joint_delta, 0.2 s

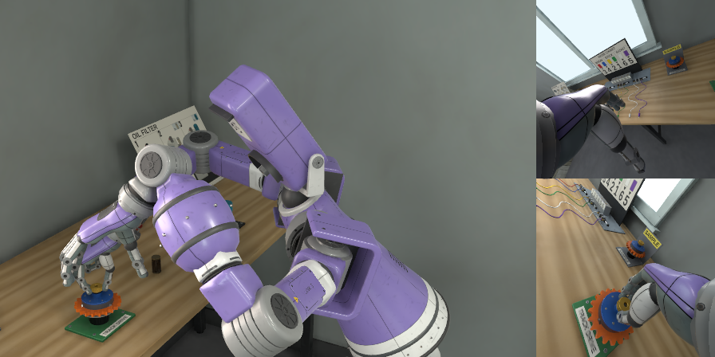R joints 132 43 -107 108 59 -61 71, 576 -118 102, 0 1 -100, 100 10 0, 21, tips 14 28 124, 24 63 126, 6 64 125, -10 42 56. L joints 137 68 -57 108 86 -104 38, 464 308 378, 0 0 -100, -100 0 0, 96, tips 15 12 123, 21 -106 124, 4 -106 125, -13 -107 122. Torso joints 356. Base. Camera 267 1314 933, -7 -93 -36, -100 7 1

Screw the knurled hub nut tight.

R488411512472484290795485t503515496i498492497m500493497r500500500 L497502499502500503500500 T502 B500500500
